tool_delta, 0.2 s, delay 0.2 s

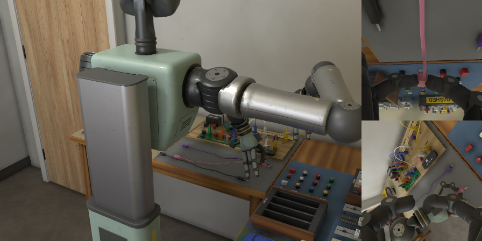R 403 566 1326, -9 71 70, 19 70 -69, 16, tips 0 -18 129, 23 103 129, 0 16 131, -23 98 133. L 305 794 1344, 44 86 -26, 60 -6 80, 6, tips 0 13 128, 23 -84 143, 0 -11 130, -23 -83 143. Base. Camera 849, -1 40 92, 100 3 0

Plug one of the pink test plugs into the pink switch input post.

R500500500500500500499t500499500i500499500m500500500r500504496 L519540456491517567494t500492495i500496497m500515491r500505502 B500500500
